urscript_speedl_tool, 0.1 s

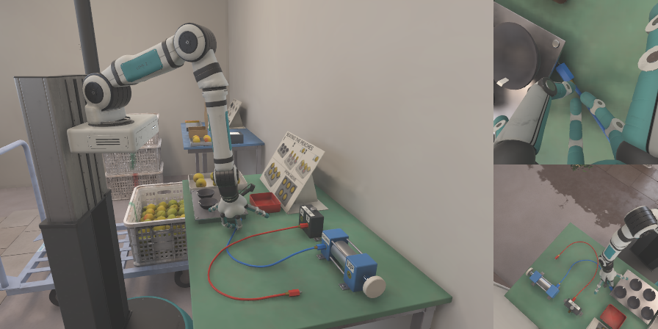R -39 557 993, 11 91 41, -22 42 -88, 14, tips 0 -15 147, 112 -37 129, 9 12 147, -9 12 147, -112 -36 130. Base. Camera 1401, 0 31 95, 100 0 0

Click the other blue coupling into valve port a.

speedl(in_tool([0.003, 0.016, 0.008, 0.00, 0.00, 0.00]), a=5)
rq_move(233)
set_thumb([0.000, 0.000, 0.000])
set_index([0.000, 0.000, 0.000])
set_middle([0.000, 0.000, 0.000])
set_ring([0.000, 0.000, 0.000])
set_little([0.000, 0.000, 0.000])
set_base([0.000, 0.000, 0.00])
